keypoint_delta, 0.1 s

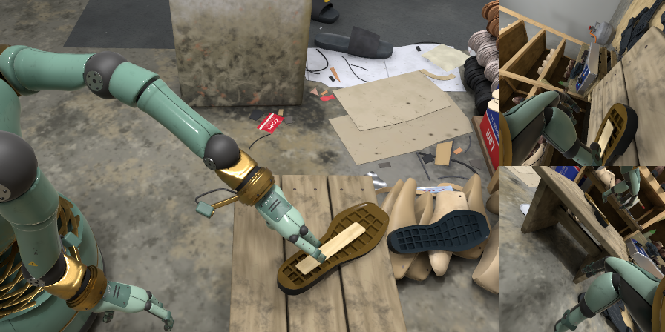R -182 745 368, 0 100 0, 100 0 -4, 81, tips 13 -10 103, 18 89 104, 3 90 105. L 89 634 431, 49 87 -1, -56 32 77, 40, tips 13 -3 96, 12 -75 98, 5 -37 62. Camera 950, 0 72 69, 100 0 0

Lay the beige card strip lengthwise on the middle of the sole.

R500500500500500500500499500 L482467510497502503502499496t500500501i500499501m500500500
